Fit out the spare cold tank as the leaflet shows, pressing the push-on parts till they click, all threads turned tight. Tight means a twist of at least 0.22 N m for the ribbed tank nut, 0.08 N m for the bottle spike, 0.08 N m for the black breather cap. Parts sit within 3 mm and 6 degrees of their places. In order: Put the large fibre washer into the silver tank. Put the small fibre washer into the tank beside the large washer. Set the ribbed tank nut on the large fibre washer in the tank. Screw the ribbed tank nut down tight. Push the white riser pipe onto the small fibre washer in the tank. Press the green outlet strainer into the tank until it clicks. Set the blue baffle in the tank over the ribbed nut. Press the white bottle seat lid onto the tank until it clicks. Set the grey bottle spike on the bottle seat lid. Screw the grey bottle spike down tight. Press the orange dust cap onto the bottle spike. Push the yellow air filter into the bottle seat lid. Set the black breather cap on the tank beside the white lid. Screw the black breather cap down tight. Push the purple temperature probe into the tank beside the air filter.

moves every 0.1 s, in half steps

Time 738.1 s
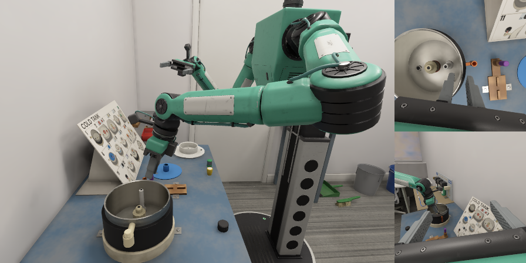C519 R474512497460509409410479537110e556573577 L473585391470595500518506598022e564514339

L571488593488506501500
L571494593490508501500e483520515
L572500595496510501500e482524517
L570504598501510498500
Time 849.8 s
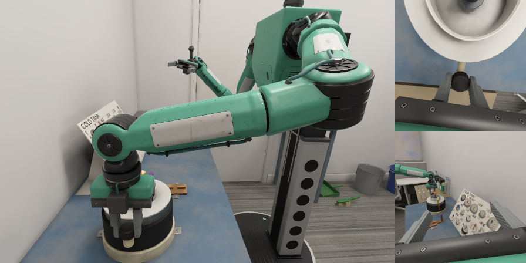C519 R478512539460509409410478537110e569568600 L470591338501600498600499492031e559513340

L497496503502612500500
L497496503502612500500
L496496501500606502500
L496496501500566502500
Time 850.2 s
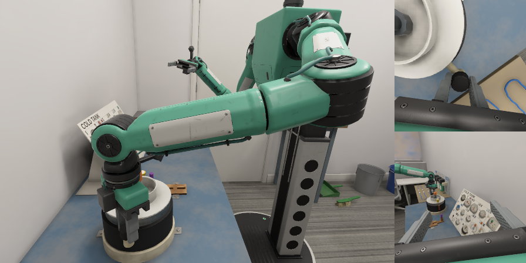C519 R478512539460509409410478537110e569568600 L470591338501600499562499422031e559512340

L497496503500524502500
hold
hold
L500498502500500500500
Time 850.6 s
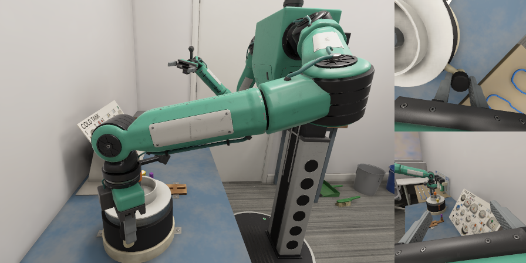C519 R478512539460509409410478537110e569568600 L470592338501600499554499416031e559512340

hold
hold
hold
L502498501500500500500
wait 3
L502498501500500500510
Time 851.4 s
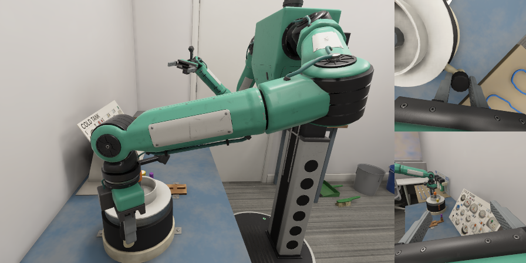C519 R478512539460509409410478537110e570568600 L470592338501600499554499416031e559512340

L500496502
L497496503499502502500
L497496503
L500496502
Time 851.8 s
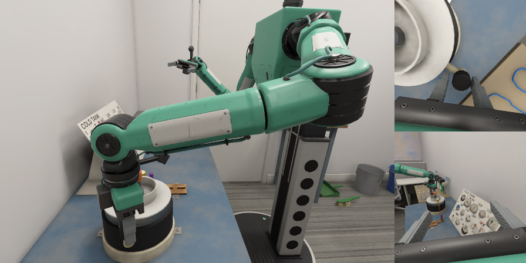C519 R478512539460509409410478537110e570568600 L469591338500600499554499416041e559512340

L502496501500472500500
L502496501500430500500
L502498501500406502500
L502498501500398502500
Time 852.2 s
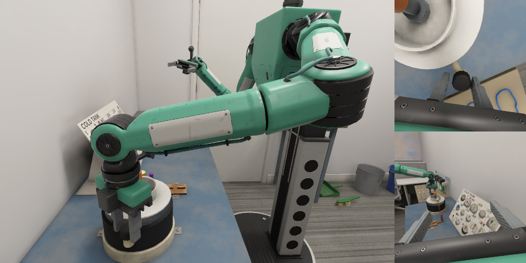C519 R478512539460509409410478537110e570568600 L470591338500600499584499446041e559512340

L502496501500396500500
L500496502500396500500
L500498502498396500500
L502498501498398500500
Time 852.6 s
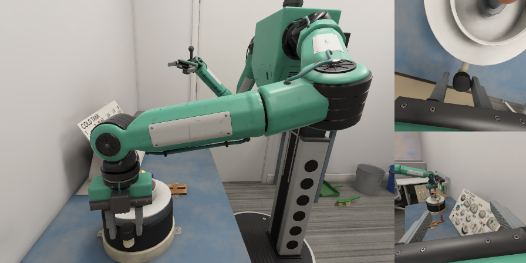C519 R478512539460509409410478537110e570568600 L469591338500600499595500531041e559513340

L502498501500398500500
L502496501500396500500
L502496501500396500500
L502498501500396502500
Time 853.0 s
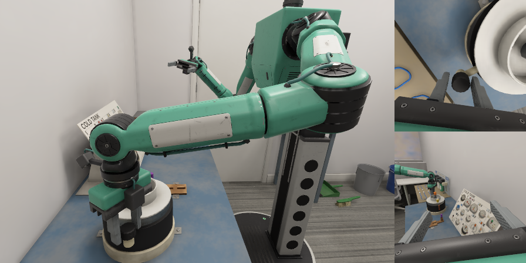C519 R478512539460509409410478537110e570568600 L469591338501600499546500589041e560515341

L502498501499396502500
L502498501498398500500
L501498504500398500500
L501496504500396500500
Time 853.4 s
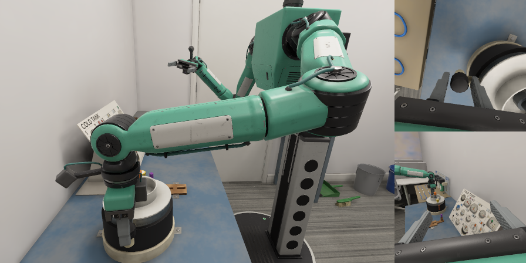C519 R478512539460509409410478537110e570568600 L469591338500600499470501595041e560516341

L502498501500396500500
L502498501500396500500
L502498501500396500500
L502496501498398500500
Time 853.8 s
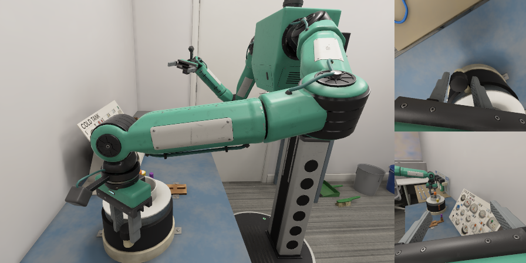C519 R478512539460509409410478537110e570568600 L469591338500600499411501546041e560518342

L502496501498424500500
L502498501500466500500
L502498501500492500500
hold
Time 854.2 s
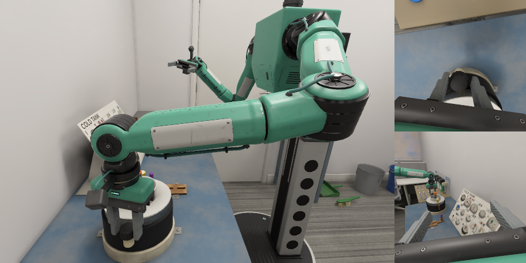C519 R478512539460509409410478537110e570568600 L469591338500600499403500523041e561518342

hold
L502496501500500500488
hold
hold
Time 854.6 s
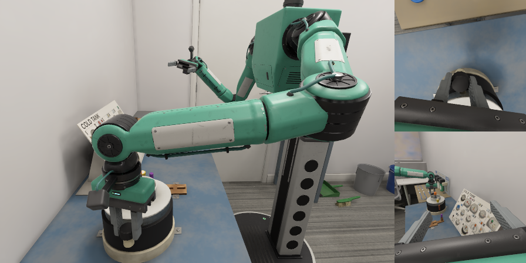C519 R478511539460509409410478537110e570568600 L470591338501600499403501523031e561518342

hold
L499496502500510502496
L499496502500546502500
L499496502500582500500
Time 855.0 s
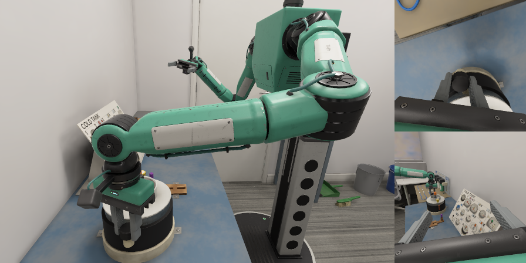C519 R478512539460509409410478537110e570568600 L470591338501600499410501544031e561518342

L499496502500598500500
L499496502500600502500
L499496502500602502500
L499496502500602500500
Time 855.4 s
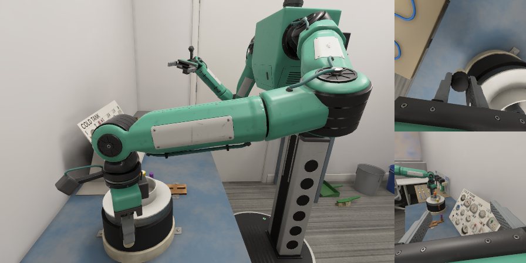C519 R478512539460509409410478537110e570568600 L470591338501600499465502594031e560516341

L499496502500600500500
L499496502502600500500
L499496502502602500500
L499496502500602502500
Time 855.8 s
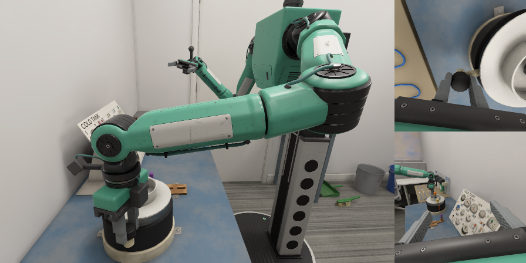C519 R478512539460509409410478537110e570568600 L470592338501600499538501592031e560515341

L499496502500600502500
L499496502502600501500
L499496502502602500500
L498496500500600500500
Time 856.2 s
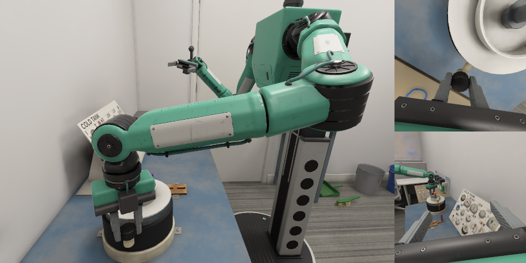C519 R478512539460509409410478537110e570568600 L470592338501600499591500542031e560514340

L498496500500600500500
L498496500500600500500
L496496501500592500500
L496496501500584500500
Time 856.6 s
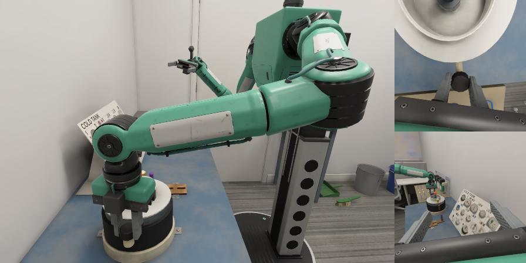C519 R478512539460509409410478537110e569568600 L470592338500600499596499473031e559513340

L496496501500582500500
L496496501500584500500
L497496503500584500500
L499496504500576500500
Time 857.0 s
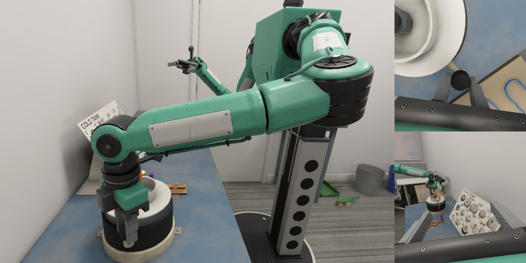C519 R478512539460509409410478537110e569568599 L470592337500600499565499424032e559512340

L500496506500548500500
hold
hold
L502496501500500500500
hold
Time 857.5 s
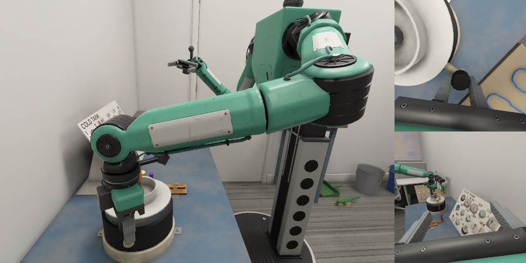C519 R478512539460509409410478537110e570568600 L470592337500600499554499416031e559511340

hold
hold
hold
L501496504500500500510
hold
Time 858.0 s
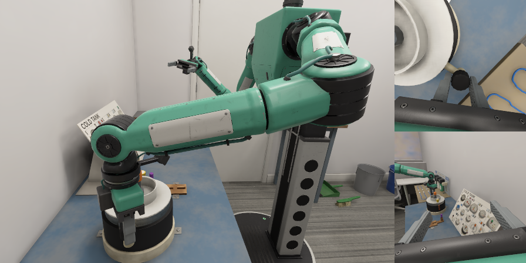C519 R478512539460509409410478537110e570568600 L470592338500600499554499416041e559511340

L501496504500502500500
hold
hold
hold
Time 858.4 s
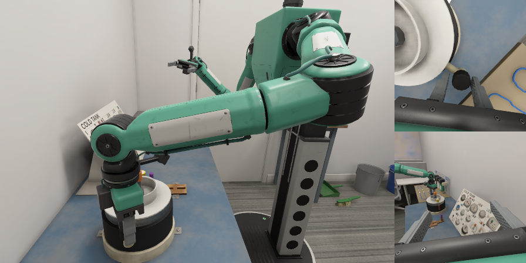C519 R478512539460509409410478537110e570568600 L469591338500600499554499416041e559511340

L503476503
L503454505500498500500
L512444514497492505500
L524446523494484510500
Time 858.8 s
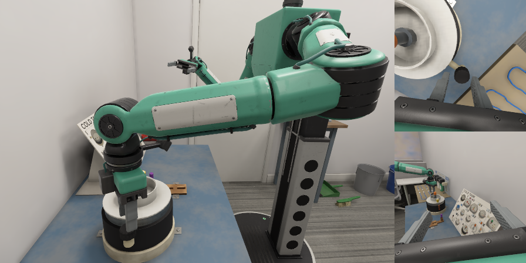C519 R478512539460509409410478537110e570568600 L470584339499600498556499417041e562508338

L531458533494468516500
L534470543493454522500
L533480547494446526500
L531484548497444528500
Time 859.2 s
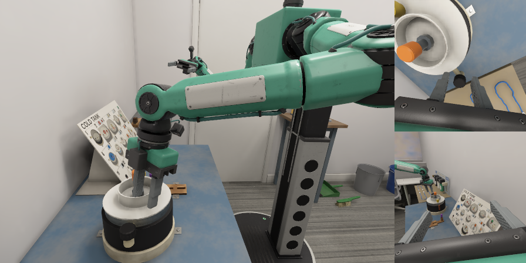C519 R478512539460509409410478537110e570568600 L478577349483598489581508442041e573502333

L529488550501444527500
L528490553504444524492
L527492557507444521500
L525496560513442517500
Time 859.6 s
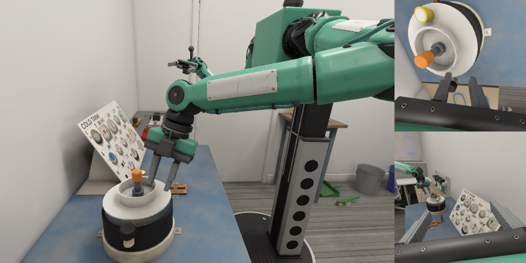C519 R478512539460509409410478537110e570568600 L483575361472594483595525480033e579499331

L525498564518442514500
L521500567521444511500
L517502568521444511500
L513504569523442511500
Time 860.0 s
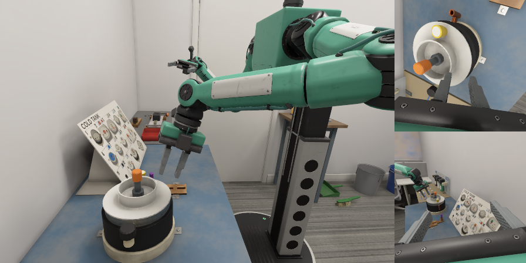C519 R478512539460509409410478537110e569568600 L487575373470594485592532520033e579502332

L510506570523442509500
L503508567523444509500
L499510568523444509500
L494512567525444508500
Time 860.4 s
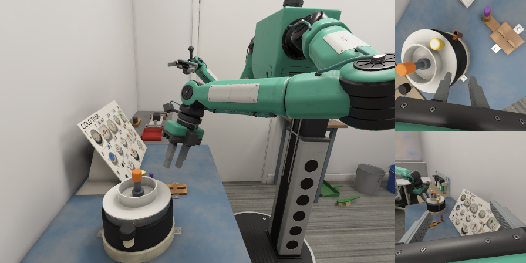C519 R478512539460509409410478537110e569568600 L487578390470595489569530566033e574511335

L490514567524444506500e467548525
L486516566524444506500
L479516565526444506500
L476518560526444506500
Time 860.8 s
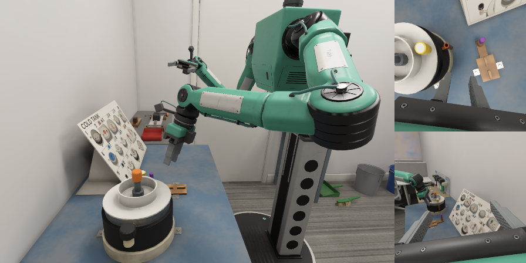C519 R478512539460509409410478537110e570568600 L484581402469595494538518591033e567522342

L471520555524444506500
L464526554522444507500
L454534555517454508500
L449540552512466507500
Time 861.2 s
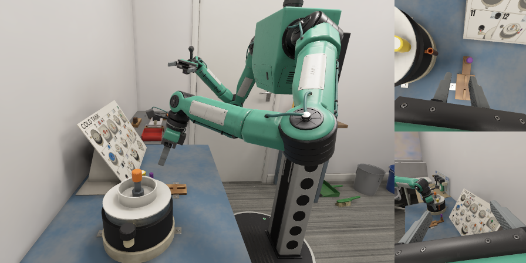C519 R478512539460509409410478537110e570568600 L474589416466594496496502600033e560536352

L460542537507480504500
L474536519
L489518505
L498504500
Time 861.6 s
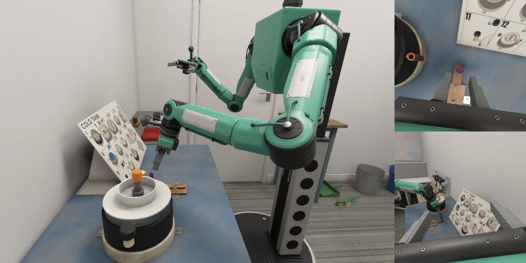C519 R478512539460509409410479537110e570568600 L468595419465594496490500600033e556542359

hold
hold
L496510499
L491526498
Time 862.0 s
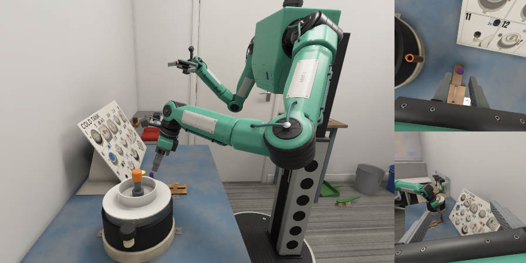C519 R478512539460509409410478537110e570568600 L468597419465594496490500600033e556543360

L487540497
L485544498
L487538499
L492526500
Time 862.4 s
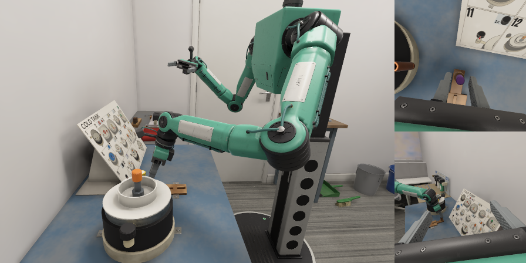C519 R478512539460509409410479537110e570568600 L465605419465594496490500600033e555545363

hold
L500500500
L502498500500500500467
hold
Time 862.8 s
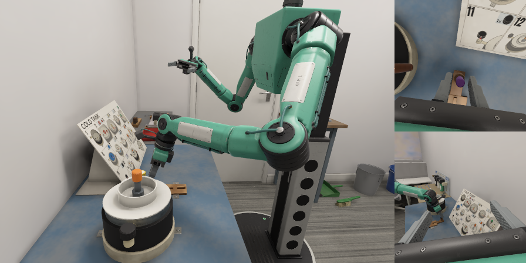C519 R478512539460509409410478537110e570568599 L464607419465594496490500600031e555546363

hold
hold
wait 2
L502474500
L502450500500498500500
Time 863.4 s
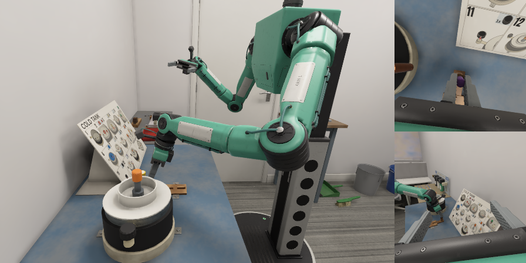C519 R478512539460509409410479537110e570568599 L464605419465594496490500600013e555545363

L503436497501484498500
L504434493503468495500
L503438487507454494500
L502450483507446494500
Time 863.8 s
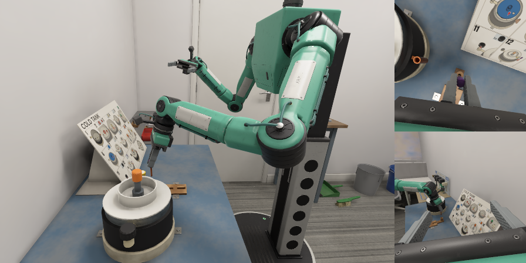C519 R478512539460509409410478537110e570568599 L464591417469595492469498595013e552544363

L503456479505442497500
L504458474503440497500
L502460468504440499500e480488501
L501462465502440500500e471462485
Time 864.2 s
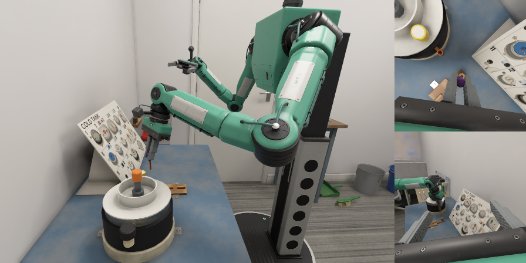C519 R478512539460509409410479537110e570568600 L464583412476596483431495572013e549543364

L500466461498442500500e467446475
L500470459496442499500e465442478
L501474456491442498500e465442482
L503478456489446499500e465444486
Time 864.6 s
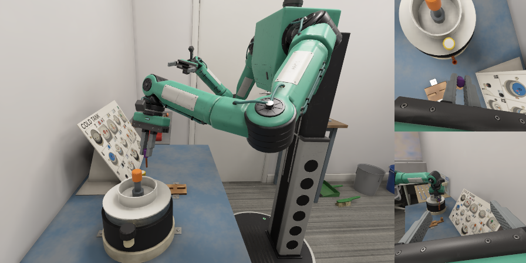C519 R478512539460509409410478537110e570568599 L464576403487595472406498535013e542531359

L502492458491462498500e478458487
L501504465494480500500e492478492
L501504479498492499500
L502500493
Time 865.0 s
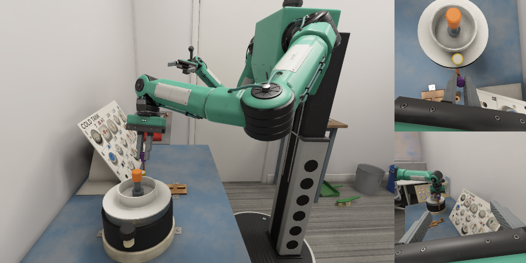C519 R478512539460509409410478537110e570568599 L464576395494594465401500517013e540525357

hold
L502498501
L502500500
L500510500
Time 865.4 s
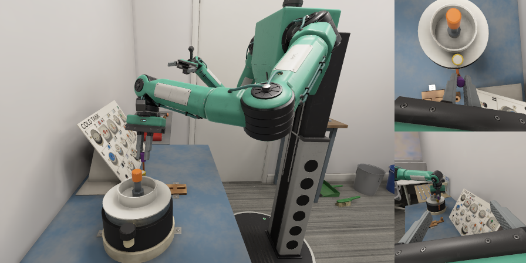C519 R478512539460509409410478537110e570568600 L464576395494594466401500517013e540525357

L500518502
L500522502
L502520501
L502518501
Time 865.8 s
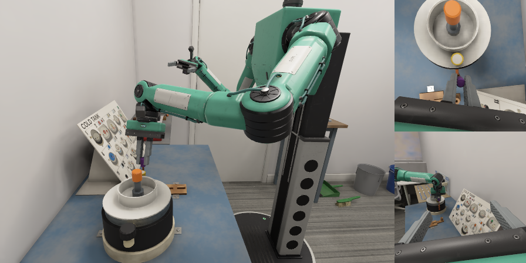C519 R478512539460509409410479537110e570568599 L464581395494594465401500517013e540527358

L502514501
L502508501
L500506500500500502500
hold
